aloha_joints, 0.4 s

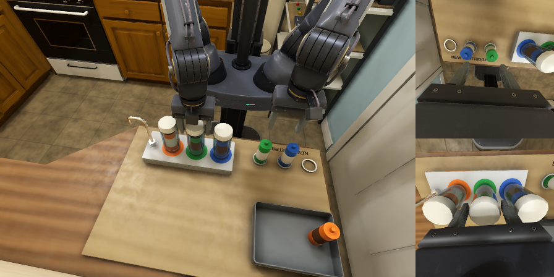R joints -33 29 -18 103 -13 55 19, 435 -113 161, 0 0 -100, -8 100 0, 67. L joints -28 20 -11 102 -17 65 27, 420 137 216, 0 0 -100, 2 -100 0, 64. Torso joints 523. Base. Camera 814 -12 660, -58 -9 -81, -17 98 1
[-0.481, 0.350, -0.183, 1.783, -0.298, 1.138, 0.467, 0.58, -0.573, 0.509, -0.317, 1.799, -0.223, 0.968, 0.339, 0.61, 0.523, 0.000, 0.000, 0.000]

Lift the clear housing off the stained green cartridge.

[-0.481, 0.350, -0.183, 1.783, -0.298, 1.138, 0.467, 0.58, -0.721, 0.542, -0.519, 1.797, -0.096, 0.956, 1.109, 0.61, 0.523, 0.000, 0.000, 0.000]
